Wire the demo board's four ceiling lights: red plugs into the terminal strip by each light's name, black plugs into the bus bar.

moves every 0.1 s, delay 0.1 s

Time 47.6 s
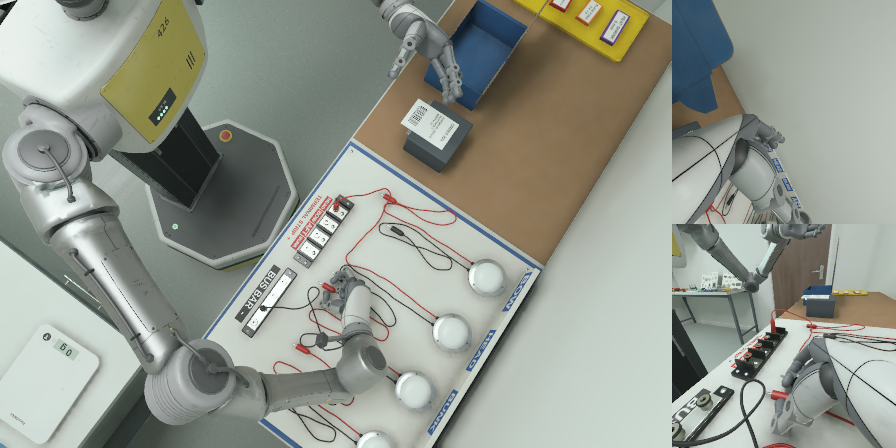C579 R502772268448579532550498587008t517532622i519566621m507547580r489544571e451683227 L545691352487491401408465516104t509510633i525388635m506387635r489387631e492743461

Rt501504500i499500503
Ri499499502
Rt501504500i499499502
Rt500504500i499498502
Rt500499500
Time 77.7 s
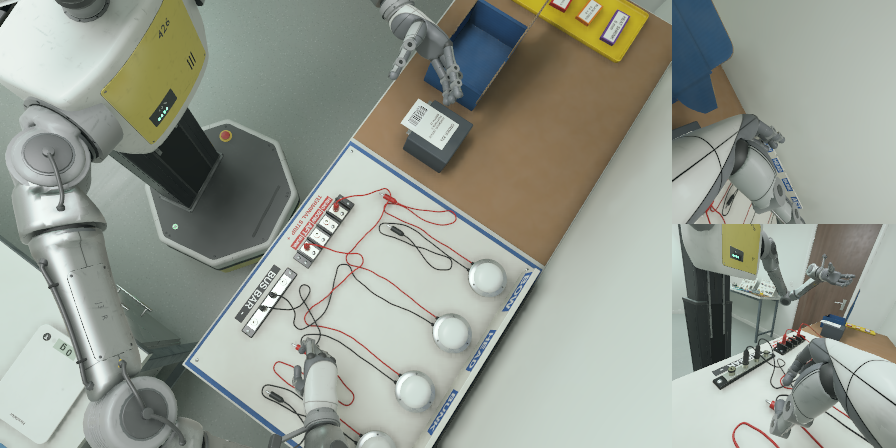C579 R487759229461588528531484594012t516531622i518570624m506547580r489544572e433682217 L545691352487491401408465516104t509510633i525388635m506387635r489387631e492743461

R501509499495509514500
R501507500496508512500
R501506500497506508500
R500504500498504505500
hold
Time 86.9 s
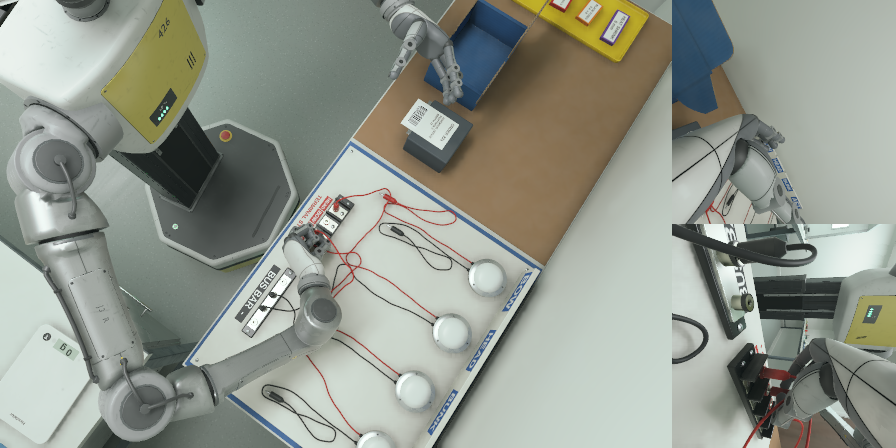C579 R496762297543560567419494558000t518540622i519561623m507548569r489546561e425700218 L545691352487491401408465516104t509510633i525388635m506387635r489387631e492743461

R498511501t505537477
Rt505537477
Rt505537478
R498504500t505537477
R498501500t505537477e502498500
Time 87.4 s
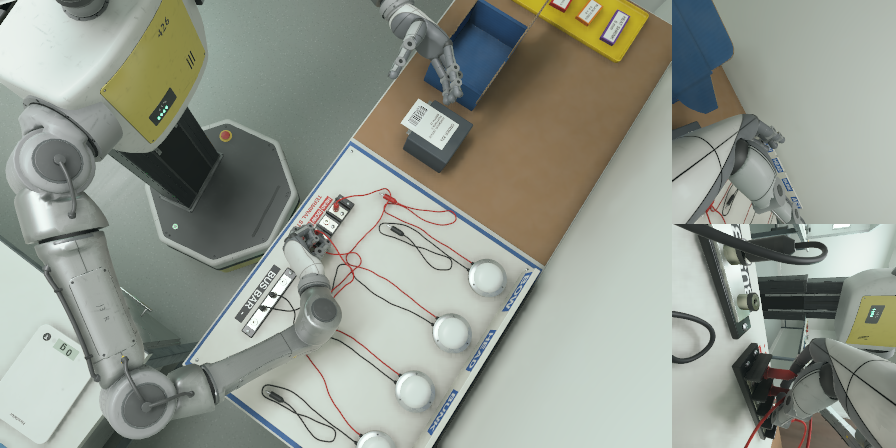C579 R496763297543560567419494558000t518540622i519561623m507549568r489547560e425701218 L545691352487491401408465516104t509510633i525388635m506387635r489387631e492743461

R498499500501500500500t505537477
R498497500t505537477
Rt505537477
Rt505537476i508464471
Rt505537476
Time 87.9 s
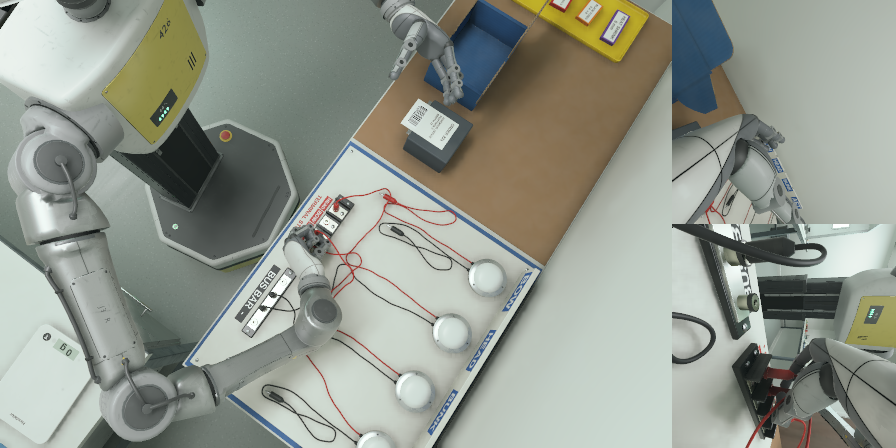C579 R496762297543559568419494558000t518541622i519562623m507549568r489547560e425700218 L545691352487491401408465516104t509510633i525388635m506387635r489387631e492743461

Rt505537476
Rt505537476
Rt505537476
Rt505536476
R498498501t503527484i506472481m500499503r500499503
Rt500507495i501491494m500498508r500497507
Rt499492499i499507500m500499507r500498506
Rt499491500i499510501r500497508
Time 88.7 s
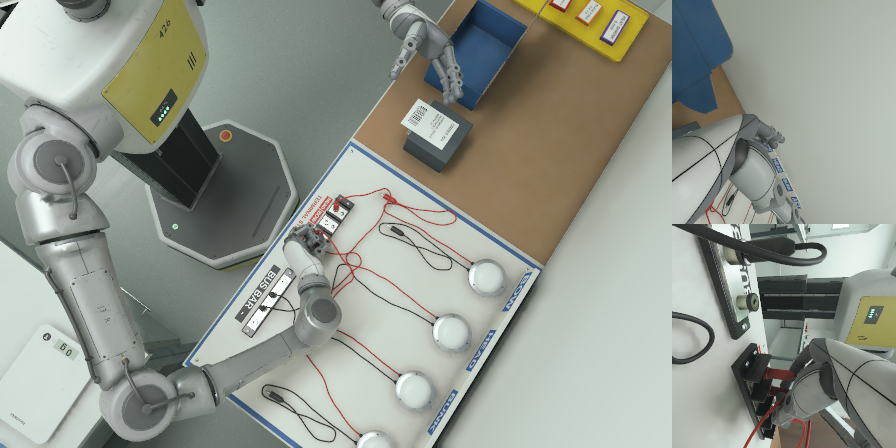C579 R496762297543559568419493558000t518540622i519561623m507548571r489545563e425700218 L545691352487491401408465516104t509510633i525388635m506387635r489387631e492743461

Rt498491501i498511502m500498506r500499506
Rt499495501i499505501m500499507
Rt500499500m500501508
Ri500499500
Rm500502504
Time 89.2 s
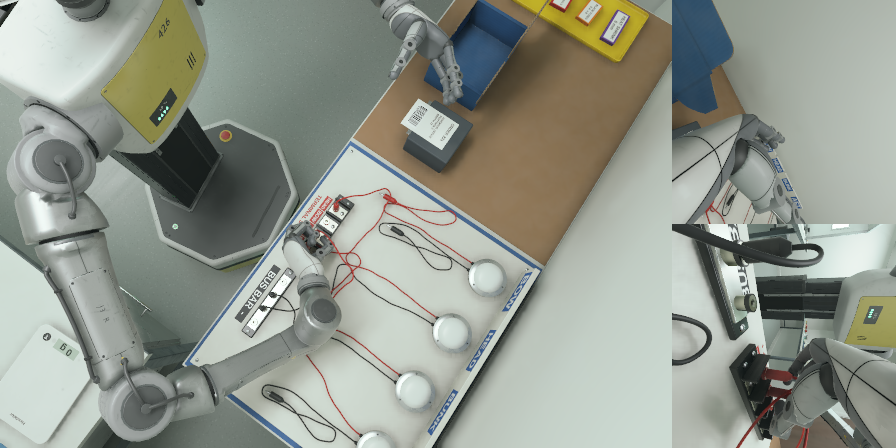C579 R495762297543559568419493558013t516530622i518572624m507546581r489543572e425700218 L545691352487491401408465516104t509510633i525388635m506387635r489387631e492743461

hold
Rm500500501
R499500500
R498498498m499500500
R496495495m499500499
R494491492499501502500
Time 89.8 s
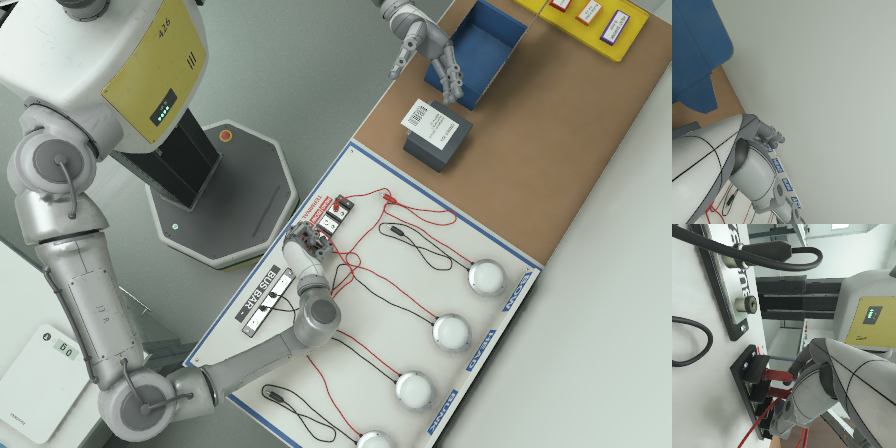C579 R495762297543559568419493558012t516531622i518571624m506547584r489543572e425700217 L545691352487491401408465516104t509510633i525388635m506387635r489387631e492743461

R493489491499503504500m500500498
R493485490498506508500m500500498
R495481490497508513500m500500498
R499476492497509515500
R504474495497510515500
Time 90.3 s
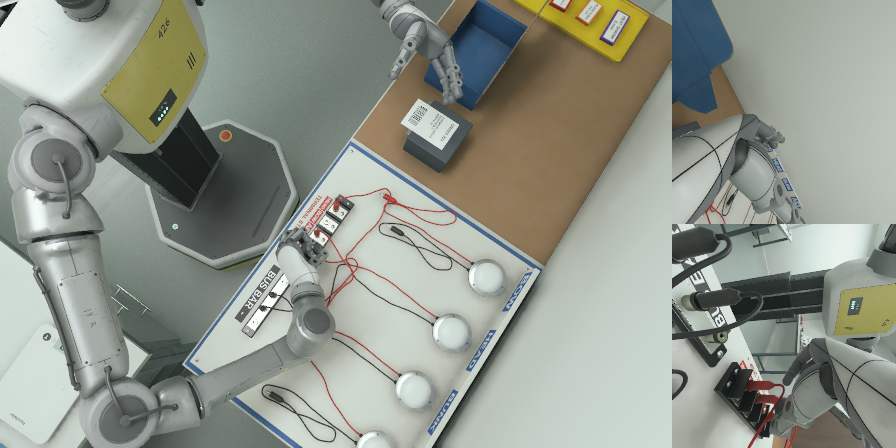C579 R493753291539570560428482567012t516531622i518571624m506547581r489543572e421690214 L545691352487491401408465516104t509510633i525388635m506387635r489387631e492743461

R510475500497510515500
R516478502497510515500
R522483504497510515500
R525489504496510515500
R526494504496510515500
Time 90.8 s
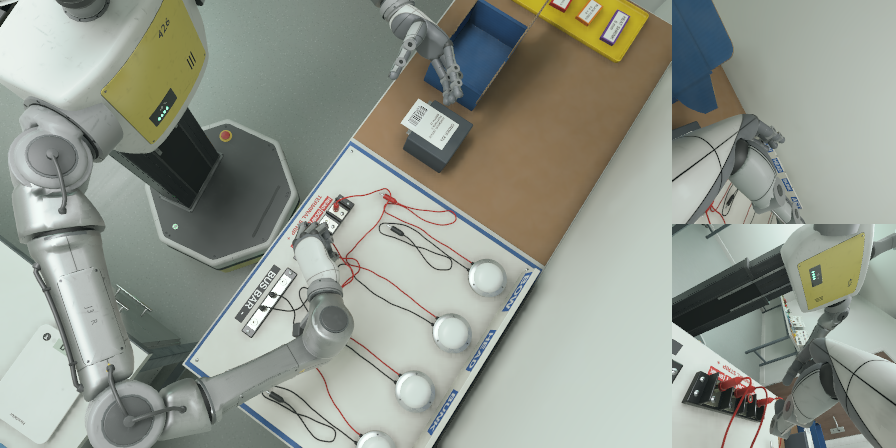C579 R501744291528582550448470580012t516531622i518571624m506547581r489543572e427683215 L545691352487491401408465516104t509510633i525388635m506387635r489387631e492743461

R527497504497510515500
R527499504497510515500
R528499504496510514500
R528499504496511514500e530492516
R528499504496511514500e529494517
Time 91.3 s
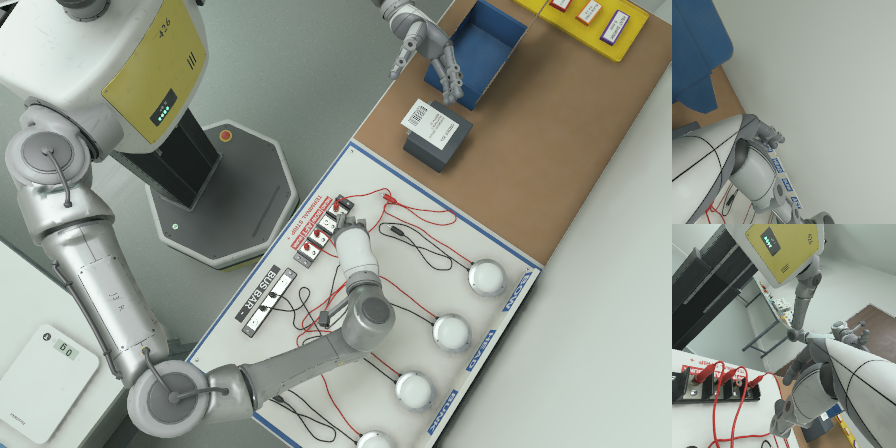C579 R516743292511591540474464589012t516531622i518571624m506547581r489543572e443680221 L545691352487491401408465516104t509510633i525388635m506387635r489387631e492743461

R527500504496510514500e529497519
R527501503496510514500
R527503503496510514500
R525507503496511515500
R523511503496511515500
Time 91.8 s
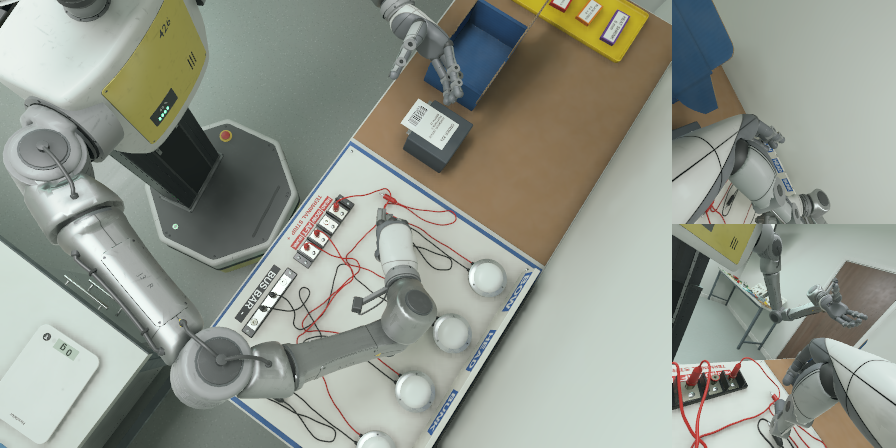C579 R530745294491594533502467594012t516531622i518571624m506547581r489543572e459678232 L545691352487491401408465516104t509510633i525388635m506387635r489387631e492743461

R519516502496510514500
R514519501496510514500
R510519501496510514500
R507518501496510514500
R505517500496510514500
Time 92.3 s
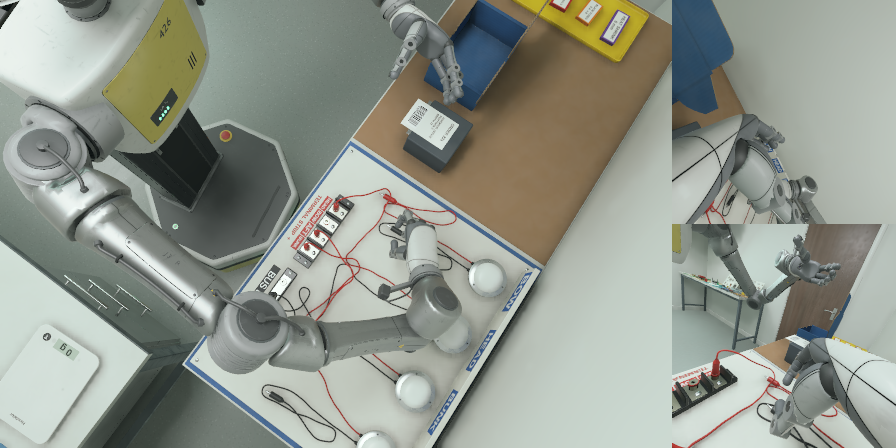C579 R539754295470590531528478593012t516531622i518571624m506547581r489543572e470684244 L545691352487491401408465516104t509510633i525388635m506387635r489387631e492743461

R504516500496510514500
R504514500496510514500
R503511500496510514500
R502509500496509512500
R501507500498506509500
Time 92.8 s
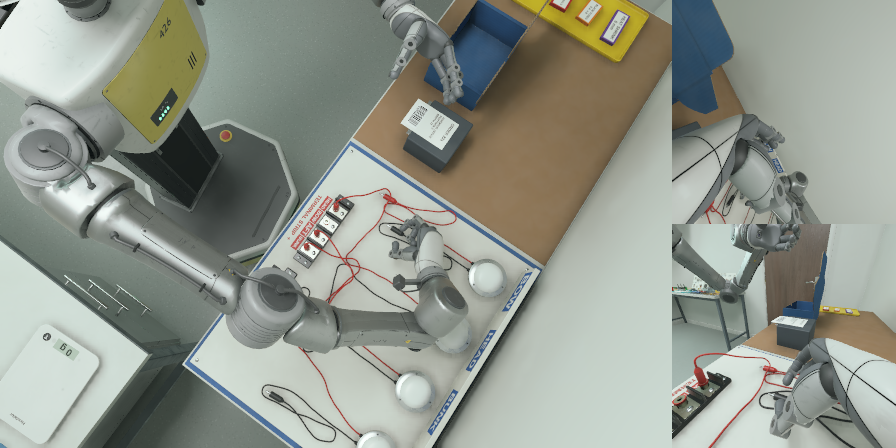C579 R541762295452582532549495587012t516531622i518571624m506547581r489543572e475691254 L545691352487491401408465516104t509510633i525388635m506387635r489387631e492743461

R500505500499503505500
R499502500499501502500
hold
hold
hold
hold
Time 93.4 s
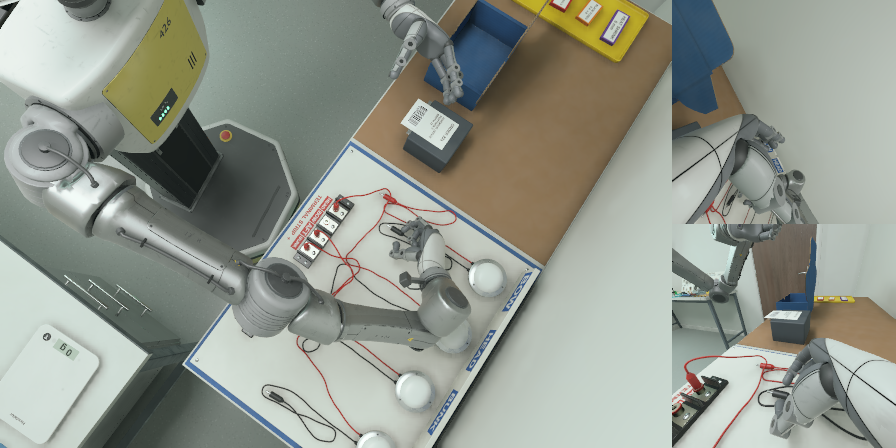C579 R542764295448579533553500585012t516531622i518571624m506547581r489543572e477695258 L545691352487491401408465516104t509510633i525388635m506387635r489387631e492743461

R497499500
hold
R497499499
hold
hold
hold
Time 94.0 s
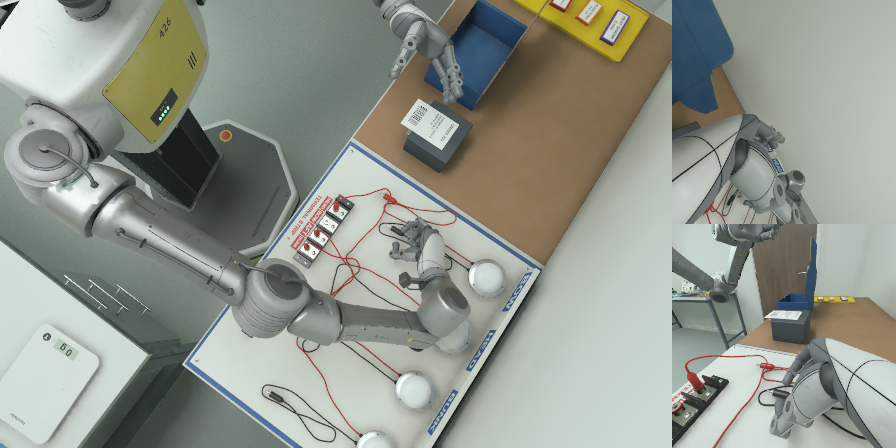C579 R542764295448579533553500585012t516531622i518571624m506547581r489543572e477694258 L545691352487491401408465516104t509510633i525388635m506387635r489387631e492743461

R498505506
R499512512500501500500
R499516513
R499516509
R498514505
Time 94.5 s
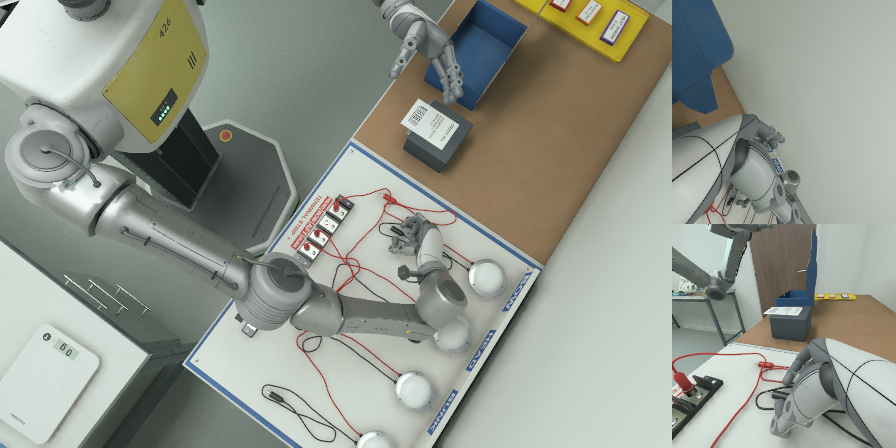C579 R542769299448579533554500584012t516531622i518571624m506547581r489543572e478698261 L545691352487491401408465516104t509510633i525388635m506387635r489387631e492743461

R498509502
R497504501
hold
Rt500501501
hold
hold
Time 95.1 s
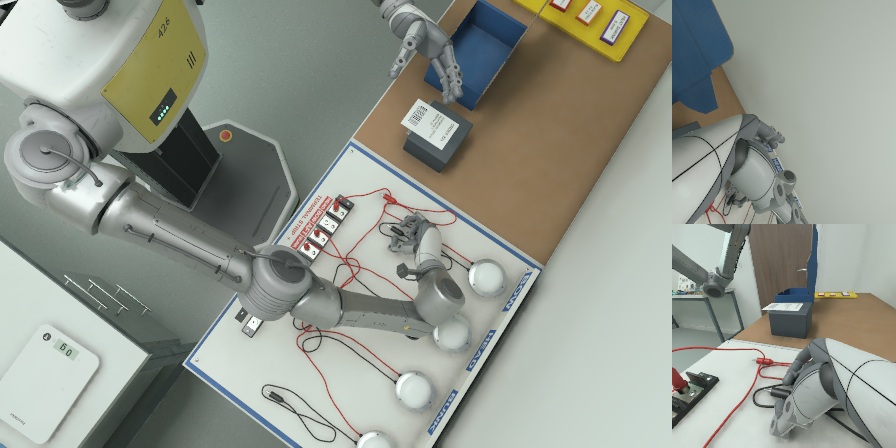C579 R542772300448579533554500584012t516530622i518570624m506547581r489543572e478703264 L545691352487491401408465516104t509510633i525388635m506387635r489387631e492743461

Rt500499501i500499500
Ri500495500
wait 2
Ri501495500
Ri501495500
Ri501495500
R496503500i500495500
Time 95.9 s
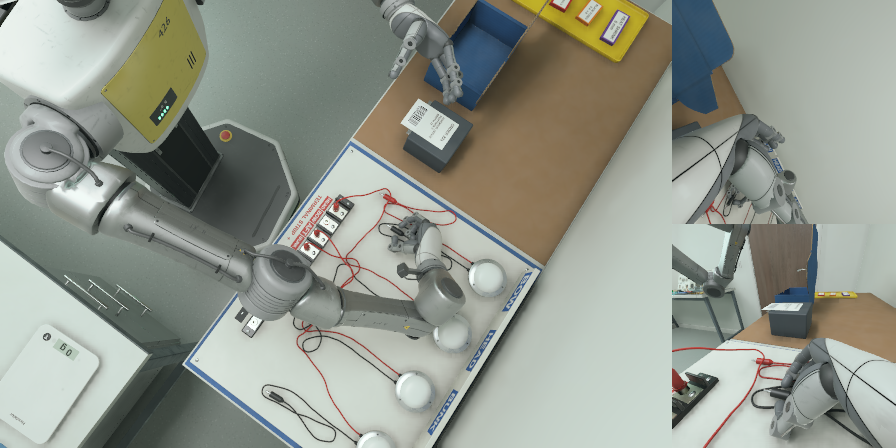C579 R542772300448579533554500584010t516530622i519565624m506547580r489543572e478702264 L545691352487491401408465516104t509510633i525388635m506387635r489387631e492743461

Ri500495500
Ri500495500
Ri500495500
Ri501495499
Ri501495499
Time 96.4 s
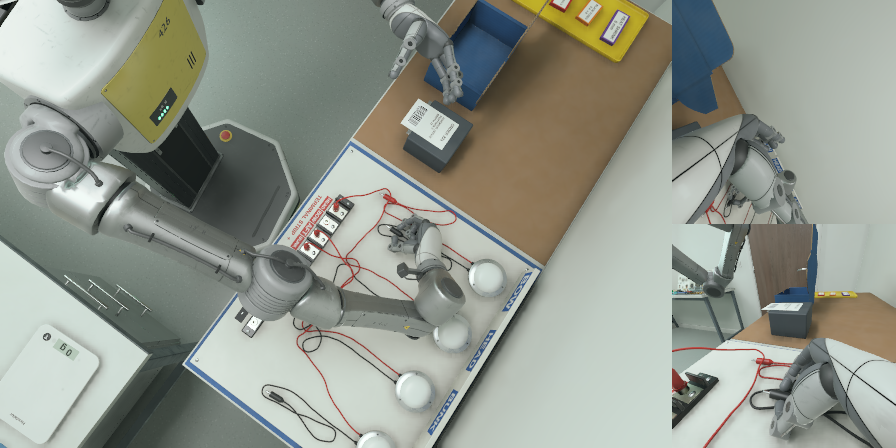C579 R542772300448579533554500584007t516530622i519559624m506547580r489543572e478702264 L545691352487491401408465516104t509510633i525388635m506387635r489387631e492743461

Ri501495499
Ri499500500
Rt500505499i500495497m500500499r500500499
Rt501511498i502490494m501500496r500500497
Rt501515497i503486492
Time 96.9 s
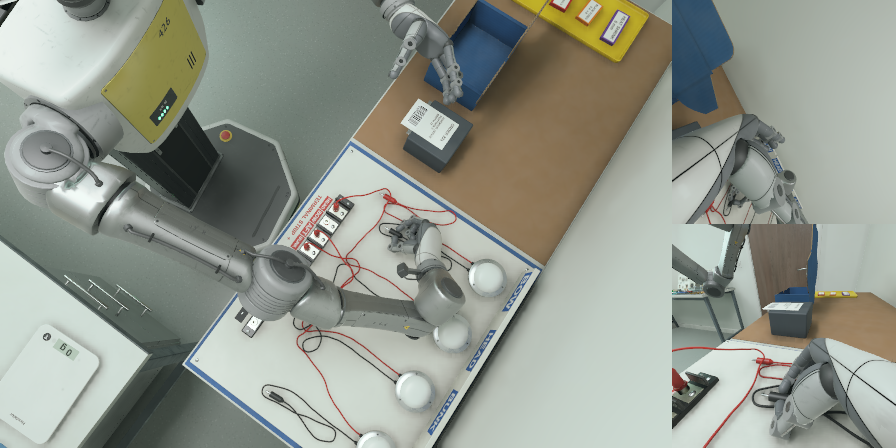C579 R542772300448579533554500584005t516530621i520555623m506547580r489543571e478702264 L545691352487491401408465516104t509510633i525388635m506387635r489387631e492743461

Rt501515497m500500497r500500497
R497499501t501515497m500500497r500500497
R497496500500499499500t501515497m500500497r500500497
R496489500501497496500t501515496i503488492m500500497r500500497
R494482500502495493500t501515496i503487492m500500497r500501497
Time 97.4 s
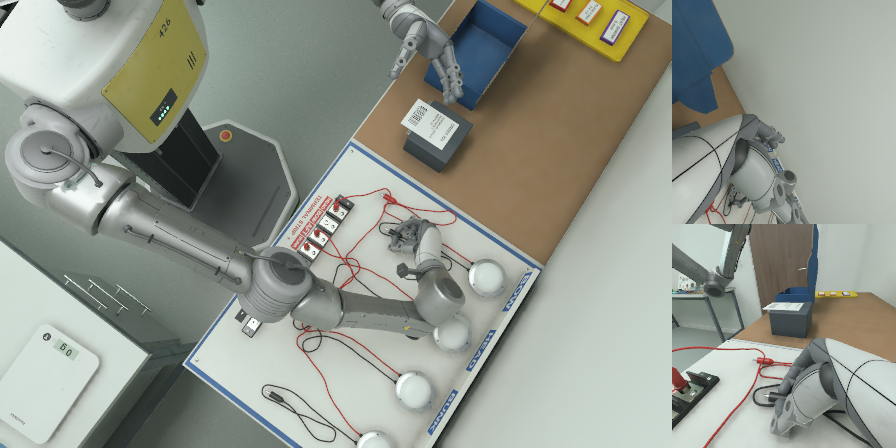C579 R542772300448579532553500585002t517532622i520553623m507547575r489543567e478701263 L545691352487491401408465516104t509510633i525388635m506387635r489387631e492743461

R492477498502493490500t501515496m500500497r500501497
R491477497503493489500t501515496m500500497r500501497
R494485498502495493500t501515495m500500497r500501497
Rt501515495m500500497
R498499500t501515495m500501498r500501499
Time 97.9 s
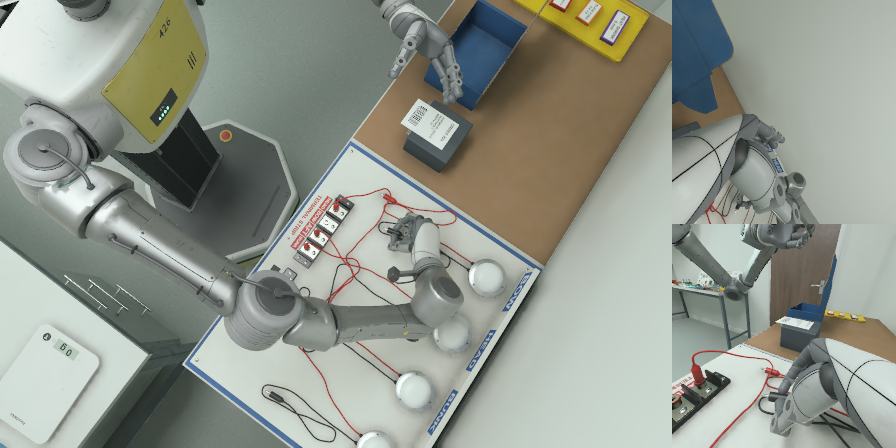C579 R540763299458586530543490590002t517532622i520554623m507548570r489545562e475691253 L545691352487491401408465516104t509510633i525388635m506387635r489387631e492743461

Rt501515495r500502499
Rt501515495m500501499
Rt501515495
Rt501515495
Rt501515495
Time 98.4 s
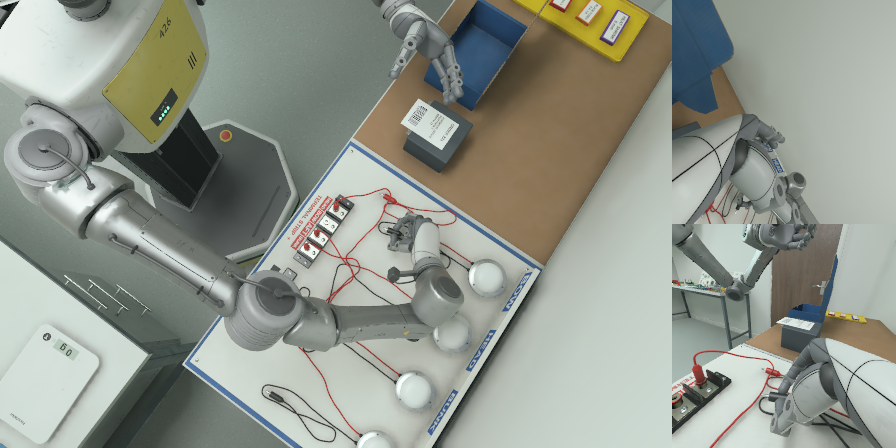C579 R540763299457585530543490590003t517532622i520554623m507549568r489547560e475691253 L545691352487491401408465516104t509510633i525388635m506387635r489387631e492743461

R498499500500500499500t501515495
R496494499501498497500t501515495
R493487498502496494500t501515495
R490480497502494490500t501515495
R487474495503491486500t501515495e487480479
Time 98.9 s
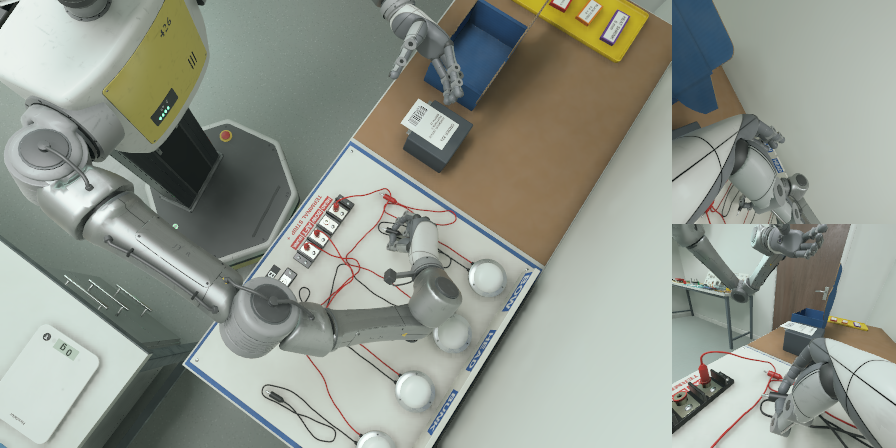C579 R539760299462588530538486591003t517532622i520554623m507549568r489547560e473689250 L545691352487491401408465516104t509510633i525388635m506387635r489387631e492743461

R484468494504490485500t501515495e485478477
R482465493505490485500t501515495i503486491e481479476
R478467491505489485500t501515495
R473472488504489485500t501515495
R469478485504489485500t501515495
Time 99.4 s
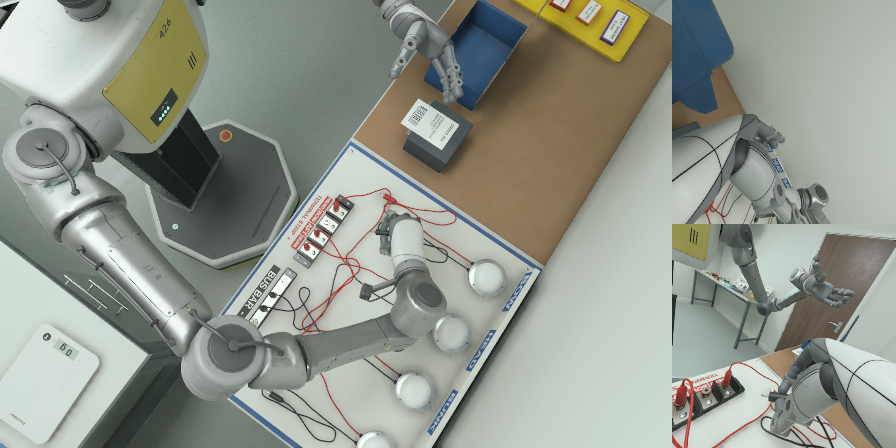C579 R530743295483594531514471595003t517532622i520554623m507549568r489547560e463676236 L545691352487491401408465516104t509510633i525388635m506387635r489387631e492744461

R466486482505489485500t501515495
R464493481505489485500t501515495
R462498480505489485500t501515495
R462501479505489485500t501515495
R462501479504489485500t501515495
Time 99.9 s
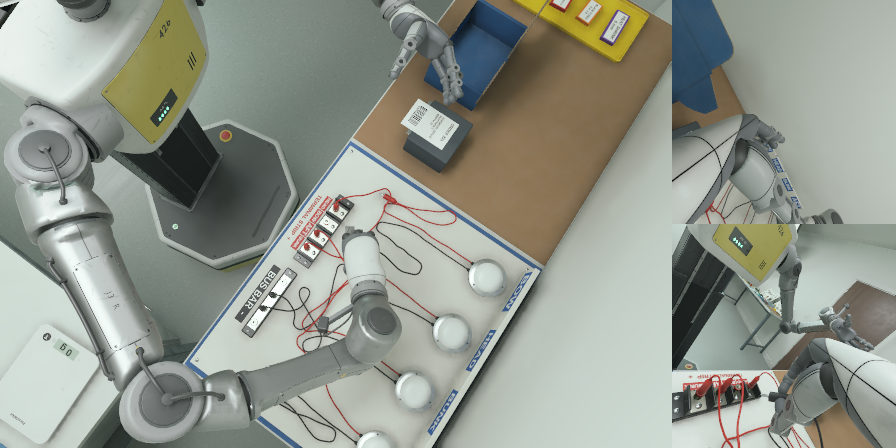C579 R513738286505593537485464592003t517532622i520554623m507549568r489547560e443673221 L545691352487491401408465516104t509510633i525388635m506387635r489387631e492743461

R462501480504489485500t501515495
R463501481504489485500t501515495
R462503483504489485500t501515495
R461504485505489485500t501515495
R461505487505489485500t501515495
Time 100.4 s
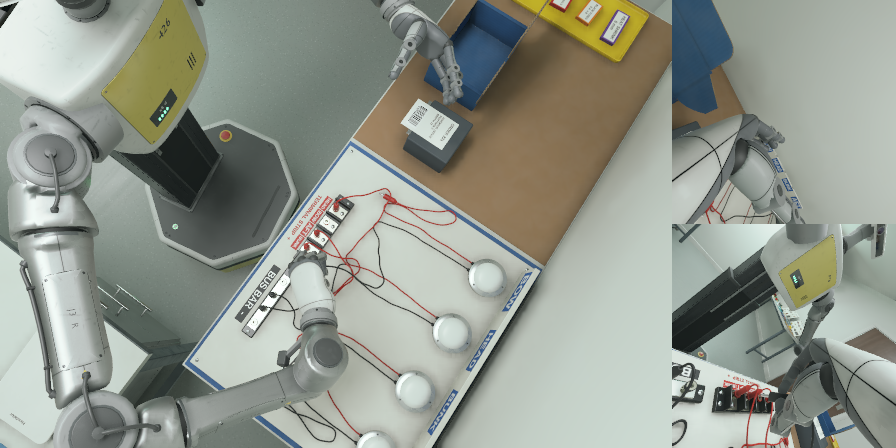C579 R494738276524586546457467584003t517532622i520554623m507549568r489547560e421675212 L545691352487491401408465516104t509510633i525388635m506387635r489387631e492743461

R461507490504489485500t501515495e466499495
R466514493504489485500t501515495 Le500500498
R473522496504489485500t501515495
R482527497504489485500t501515495
R491525498504490485500t501515495
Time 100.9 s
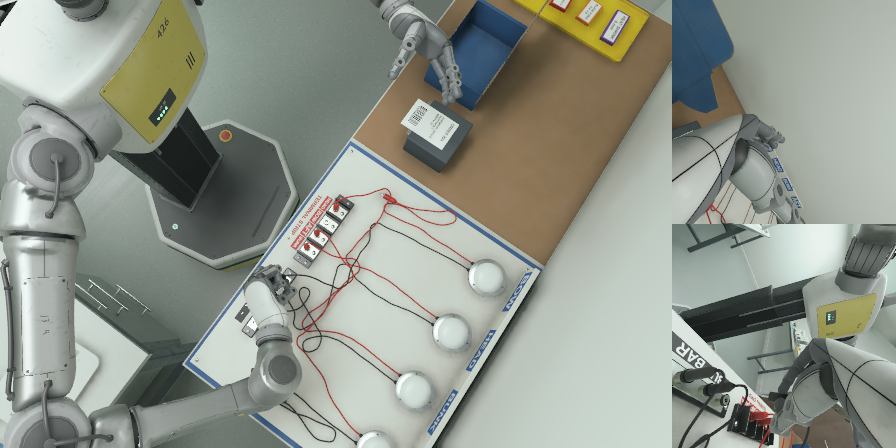C579 R477746272537572559432478570003t517532622i520554623m507549568r489547560e403678210 L545691352487491401408465516104t509510633i525388635m506387635r489387631e492744461

R495524499503490486500t501515495
R497520500502492488500t501515495
R498515500502494492500t501515495e507511502
R499511501501497495500t501515495
R500506501t501515495
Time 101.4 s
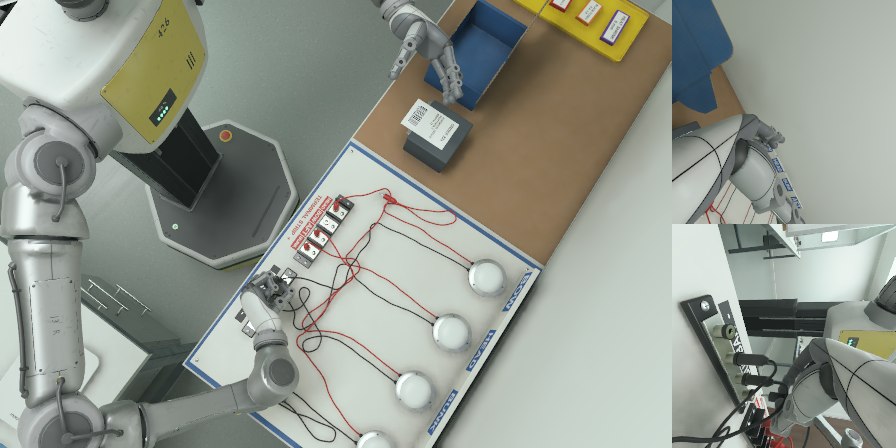C579 R475757271542560569419490558003t517532622i520554623m507549568r489547560e403687210 L545691352487491401408465516104t509510633i525388635m506387635r489387631e492743461

Rt501515495
Rt501515495
Rt501515495
R499499501500499500500t501515495
Rt501515495
Rt501515495
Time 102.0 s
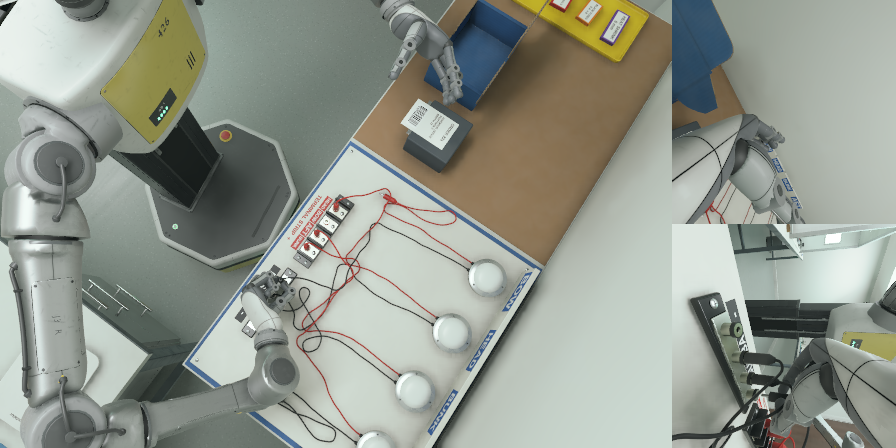C579 R475758271542560569419491557003t517532622i520554623m507549568r489547560e403688211 L545691352487491401408465516104t509510633i525388635m506387635r489387631e492743461

Rt501515495
Rt501515495
Rt501515495
Rt501515495
R501499501t501515495
Rt501515495
Rt501515495
Rt501515495
Rt501515495
R499500501t501515495
R499501500t501515495
R499503500500501501500t501515495
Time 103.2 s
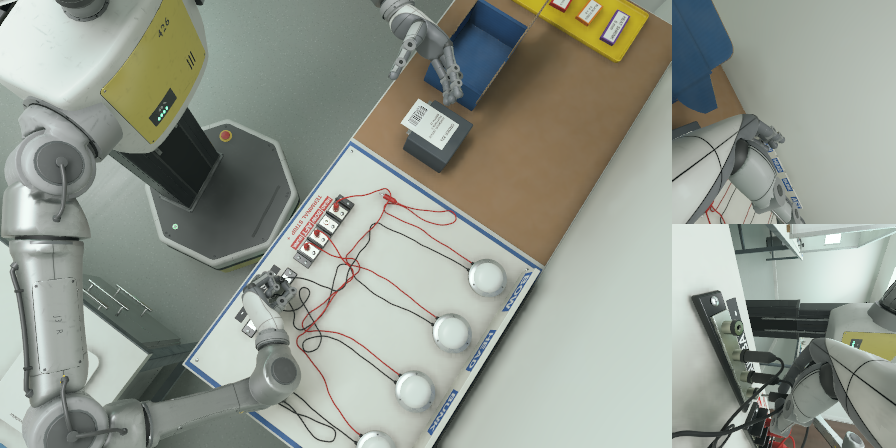C579 R475758271542560569419491557003t517532622i520554623m507549568r489547560e404688211 L545691352487491401408465516104t509510633i525388635m506387635r489387631e492743461

R499504500t501515495
R499504500t501515495
R499504501t501515495
R499503501t501515495
Rt501515495
